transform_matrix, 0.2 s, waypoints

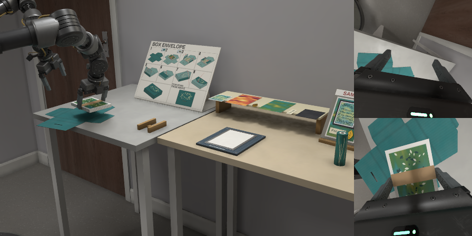R 562 40 67, -13 40 -91, 95 32 0, 107. L 460 313 121, 26 26 -93, 72 58 37, 110. Base. Camera 222 -1683 576, 37 87 -33, 91 -40 -3
right matrix: -0.290 0.948 -0.134 0.562 0.858 0.320 0.401 0.040 0.423 0.002 -0.906 0.067; gripper: 0.107
left matrix: -0.638 0.723 0.265 0.460 0.769 0.581 0.264 0.313 0.037 0.372 -0.927 0.121; gripper: 0.110
base: 0.000 0.000 0.000

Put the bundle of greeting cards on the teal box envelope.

right matrix: -0.430 0.880 -0.200 0.541 0.798 0.475 0.372 0.069 0.423 0.000 -0.906 0.064; gripper: 0.097
left matrix: -0.638 0.723 0.265 0.460 0.769 0.582 0.264 0.313 0.037 0.372 -0.927 0.121
